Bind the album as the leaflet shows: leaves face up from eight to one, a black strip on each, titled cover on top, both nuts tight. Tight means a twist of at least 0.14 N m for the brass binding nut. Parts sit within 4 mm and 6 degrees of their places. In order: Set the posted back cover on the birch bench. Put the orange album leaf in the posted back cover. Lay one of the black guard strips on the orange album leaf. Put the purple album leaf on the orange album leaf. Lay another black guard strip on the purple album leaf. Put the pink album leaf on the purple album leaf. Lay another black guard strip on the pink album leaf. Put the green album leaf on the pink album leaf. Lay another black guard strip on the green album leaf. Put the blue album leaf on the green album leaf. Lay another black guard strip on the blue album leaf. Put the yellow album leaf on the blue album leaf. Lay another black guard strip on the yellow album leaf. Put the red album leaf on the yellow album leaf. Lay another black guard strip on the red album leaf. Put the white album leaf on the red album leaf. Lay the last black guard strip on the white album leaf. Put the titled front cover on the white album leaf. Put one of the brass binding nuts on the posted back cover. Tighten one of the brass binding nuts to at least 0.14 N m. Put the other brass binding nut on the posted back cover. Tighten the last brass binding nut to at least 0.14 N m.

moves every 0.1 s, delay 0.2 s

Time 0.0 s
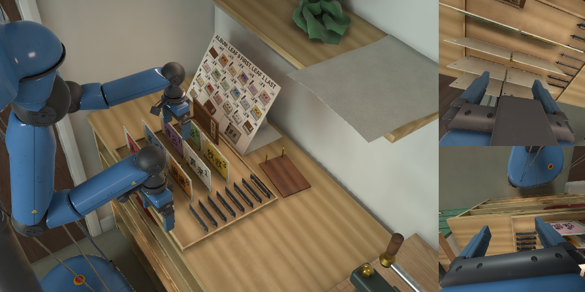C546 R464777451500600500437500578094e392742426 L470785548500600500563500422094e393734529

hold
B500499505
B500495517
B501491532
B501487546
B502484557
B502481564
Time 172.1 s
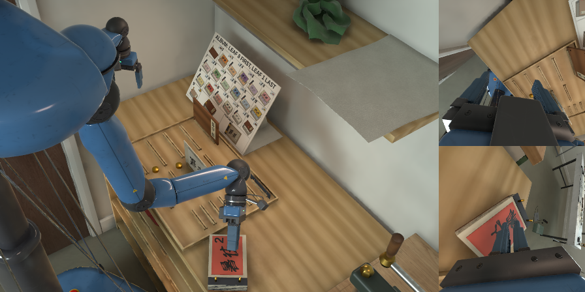C546 R516813450494573431471433432012e450755454 L420779601500600500598500480094e374739538

R484498550524515495500
R482494552524515497500
R482487554524516499500
R482481556524517500500
R482474557523518502500
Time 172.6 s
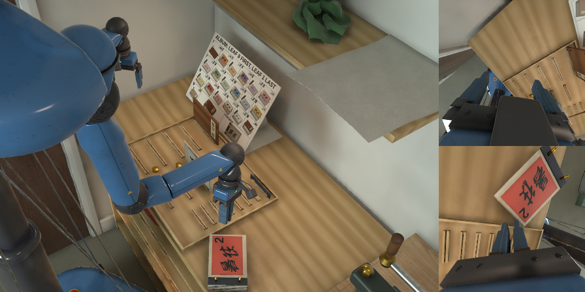C546 R510812476492596472445472421012e446755452 L420779601500600500598500480094e374739538

R482469556522517504500
R484469553521516506500
R487475548519515507500
R491492534513510505500
R494508518506505503500
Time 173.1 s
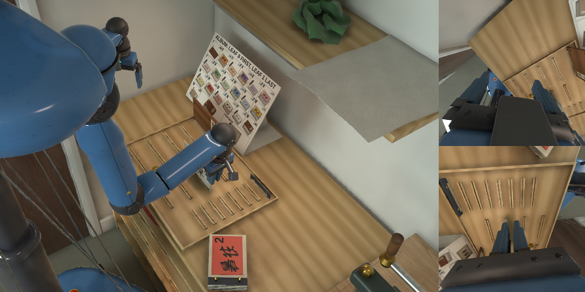C546 R500798507486598517422500437012e444755452 L420779601500600500598500480094e374739538

R497509507
R499503502
hold
hold
hold
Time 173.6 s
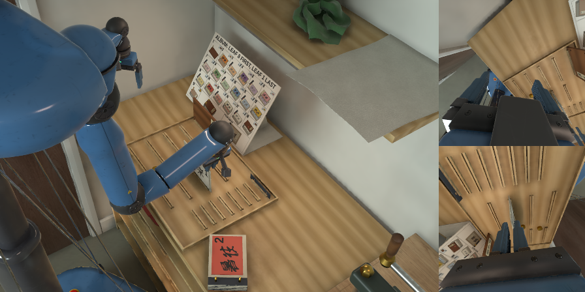C546 R497798517484594530416503445012e444755452 L420779601500600500598500480094e374739538

R500500500500500500508
hold
hold
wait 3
R499504501
R498513504
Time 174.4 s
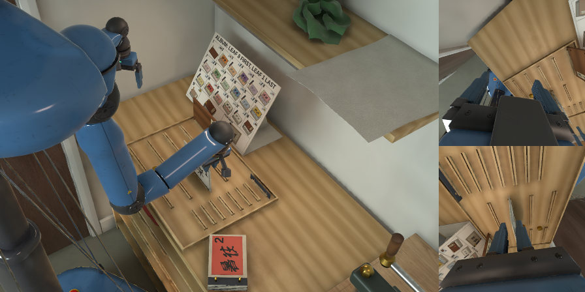C546 R497798517484594530416503445020e444755452 L420779601500600500598500480094e374739538

R496522507
R495528509
R495529509501500500500
R496525508
R497516505
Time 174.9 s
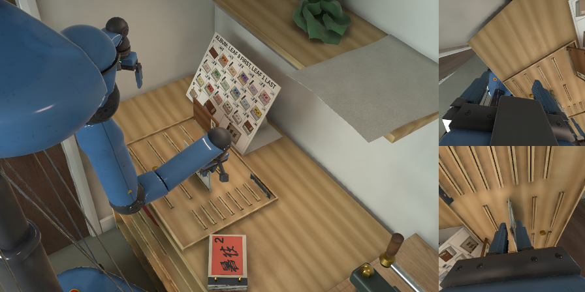C546 R496808521484594530417503445020e444755452 L420779601500600500598500480094e374739538

R498506502
hold
R500500499
hold
R500499500500500500480
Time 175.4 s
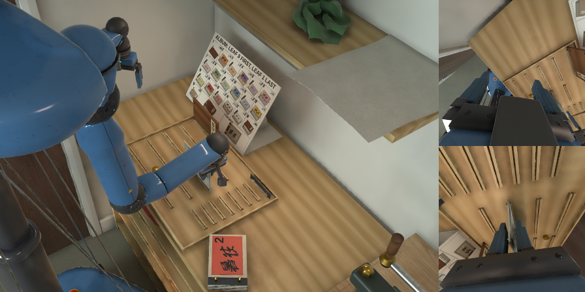C546 R494814523484594531416503445020e444755452 L420779601500600500598500480094e374739538

R500499500
hold
hold
hold
hold
hold
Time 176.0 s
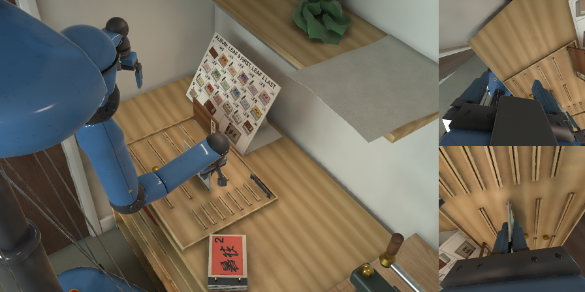C546 R495814523484594531416503445009e444755452 L420779601500600500598500480094e374739538

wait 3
R500493500
R500484500
R500471497499498498500
R499462492496494495500
R498467482492488491500
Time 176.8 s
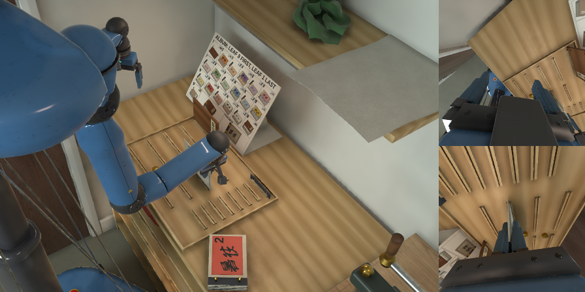C546 R495811523484594530417503445009e444755452 L420779601500600500598500480094e374739538

R497477472489483487500
R498485466486481485500
R500489464485481484500
R501491463485481484500
R503491463484481485500
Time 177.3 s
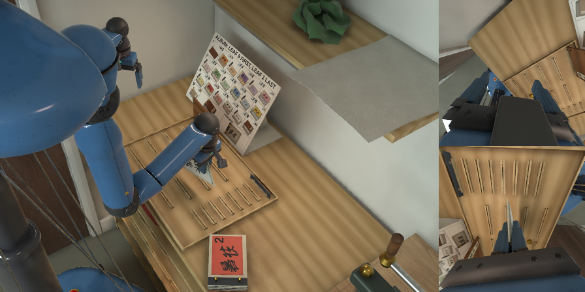C546 R494796511498599512433508426009e440756449 L420779601500600500598500480094e374739538

R505491464482482486500
R506491465481483487500
R506492466480483488500
R507491468479484489500
R508491470478485490500
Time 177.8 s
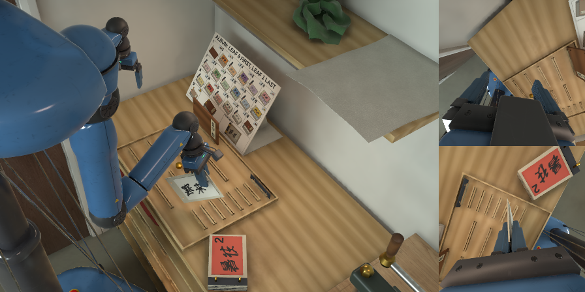C546 R496791491526595485464495407009e433755440 L420779601500600500598500480094e374739538

R508491473477486491500
R508492475476487491500
R509494478476487491500
R511498481476487491500
R512502484476488491500
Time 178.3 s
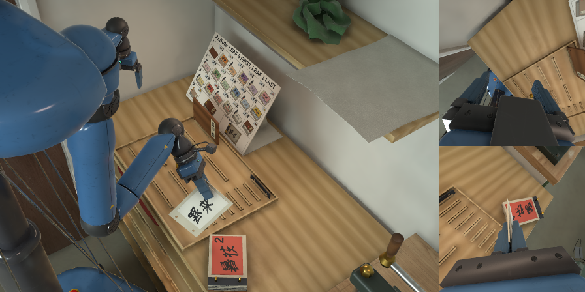C546 R500786475550576458487459410009e429754433 L420779601500600500598500480094e374739538

R512508487477487491500
R513512489477486491500
R513516491477486492500
R511519492478485493500
R509521494478484493500
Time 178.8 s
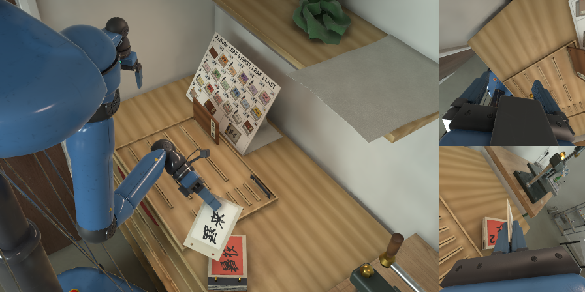C546 R507788467573542446497423436009e428753428 L420779601500600500598500480094e374739538

R507524496478484494500
R504526498480486496500
R502526499484488497500
R500522499490492498500
R499516499
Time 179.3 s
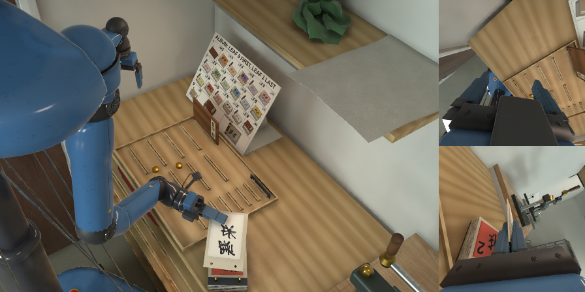C546 R511801464591511459500404474009e428753427 L420779601500600500598500480094e374739538

R500508500
R500502500500500501500
hold
hold
hold
